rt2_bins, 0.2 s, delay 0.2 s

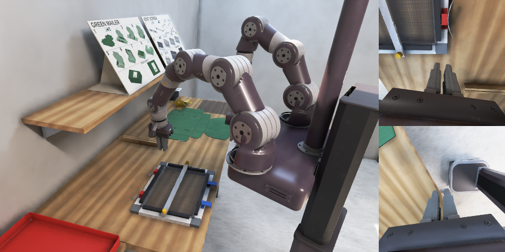R 312 -190 106, 1 0 -100, -99 -15 -1, 12. L 516 82 92, 1 -15 -99, 97 25 -3, 11. Base. Camera -183 776 681, 56 -70 -44, -77 -64 4

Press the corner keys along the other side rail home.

0 120 170 119 128 129 146 255 131 134 112 136 129 140 255 128 128 128
